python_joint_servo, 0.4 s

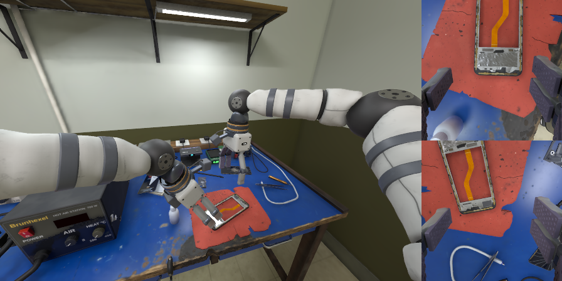R joints 155 54 54 91 -65 -87 127, 452 -323 880, 1 5 -100, 99 -15 0, 90. L joints 140 -8 65 78 128 42 -15, 419 -194 827, 7 -47 -88, -100 -8 -4, 88. Torso joints 366. Camera 150 -49 1160, 78 -49 -38, -53 -85 0
right.servo_j([2.711, 0.938, 0.938, 1.580, -1.134, -1.518, 2.224])
right.gripper.move(0.090)
left.servo_j([2.450, -0.134, 1.126, 1.367, 2.241, 0.729, -0.257])
left.gripper.move(0.088)
torso.move(0.366)

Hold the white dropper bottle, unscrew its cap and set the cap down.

right.servo_j([2.687, 0.772, 0.951, 1.614, -1.081, -1.443, 2.438])
left.servo_j([2.577, 0.163, 1.003, 1.779, 2.096, 0.278, -0.062])
